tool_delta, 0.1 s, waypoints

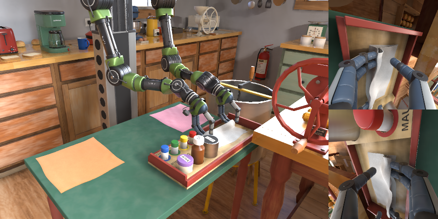R 196 532 945, 34 87 -37, -59 50 64, 30, tips 0 -24 146, 12 23 146, -12 23 147. L 340 531 1067, 37 87 -34, 63 -50 -60, 30, tips 0 24 145, 12 -23 147, -12 -23 147. Base. Camera 582, 1 41 91, 100 -2 0

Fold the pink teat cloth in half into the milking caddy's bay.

R501502485500500500499t500499500i500500500m500500500 L500499484501500500499t500500500i500501499m500501500 B500500500
